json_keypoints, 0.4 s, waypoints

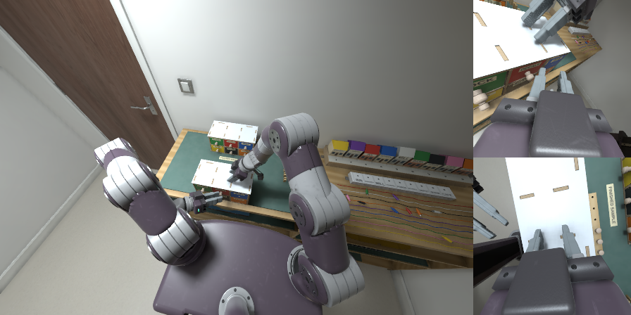R 392 120 176, 0 51 -86, 100 0 0, 40. L 275 158 166, 54 -78 -33, -67 -63 39, 27. Base. Camera 10 16 869, 58 12 -81, 20 -98 0
{"right": {"points": [392.4, 59.9, 279.4, 361.9, 120.5, 176.0, 421.8, 120.5, 175.7]}, "left": {"points": [210.5, 251.2, 205.6, 259.2, 143.2, 175.3, 290.9, 172.8, 157.2]}, "base": [0.0, 0.0, 0.000]}

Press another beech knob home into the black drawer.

{"right": {"points": [390.6, 61.3, 267.9, 360.5, 120.3, 163.5, 420.7, 120.6, 163.6]}, "left": {"points": [251.3, 267.2, 234.9, 283.3, 158.3, 189.3, 325.4, 177.9, 196.4]}}
